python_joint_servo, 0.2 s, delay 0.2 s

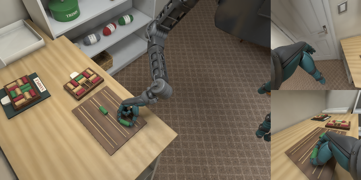R joints -2 32 -28 110 -26 -81 136, 505 -321 31, 65 4 -76, 8 -100 1, 28, tips 14 15 125, 15 73 126, 6 44 74, -10 40 66. L joints 99 33 -71 114 67 -103 88, 493 54 454, 5 -11 -99, -98 -19 -3, 96, tips 15 12 123, 21 -106 124, 4 -106 125, -13 -107 122. Torso joints 506. Base. Camera 808 -76 817, -49 -30 -82, -52 85 -1
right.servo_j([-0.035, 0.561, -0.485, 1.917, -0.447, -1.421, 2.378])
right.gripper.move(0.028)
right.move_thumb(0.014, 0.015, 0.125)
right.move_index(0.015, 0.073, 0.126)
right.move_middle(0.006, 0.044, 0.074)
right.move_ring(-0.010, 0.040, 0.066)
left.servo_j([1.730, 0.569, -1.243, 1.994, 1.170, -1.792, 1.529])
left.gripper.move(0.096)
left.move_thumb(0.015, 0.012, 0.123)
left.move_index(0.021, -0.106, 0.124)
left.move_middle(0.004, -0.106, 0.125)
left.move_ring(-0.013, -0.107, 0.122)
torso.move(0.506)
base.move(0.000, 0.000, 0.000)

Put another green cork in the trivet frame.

right.servo_j([-0.078, 0.627, -0.402, 2.014, -0.393, -1.458, 2.343])
right.gripper.move(0.013)
right.move_thumb(0.015, 0.026, 0.123)
right.move_index(0.016, 0.064, 0.123)
right.move_middle(0.006, 0.044, 0.070)
right.move_ring(-0.010, 0.040, 0.062)
left.servo_j([1.730, 0.568, -1.242, 1.994, 1.171, -1.792, 1.531])
